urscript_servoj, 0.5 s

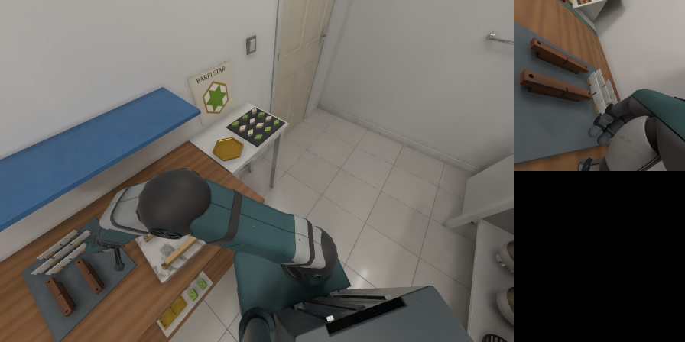R joints -70 42 97 -3 -15, 277 619 88, 20 8 -98, 13 98 11, 28, tips 15 26 125, 24 68 125, 6 68 125. Torso joints 652. Base. Camera 10 155 753, 56 -15 -81, -25 -97 0
servoj([-1.2246, 0.7313, 1.6861, -0.0541, -0.2641])
rq_move(182)
set_thumb([0.015, 0.026, 0.125])
set_index([0.024, 0.068, 0.125])
set_middle([0.006, 0.068, 0.125])
set_torso([0.652])
set_base([0.000, 0.000, 0.0000])

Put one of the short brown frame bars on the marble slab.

servoj([-1.3815, 0.9879, 1.2047, 0.1138, -0.7586])
set_base([0.000, 0.000, 0.0002])
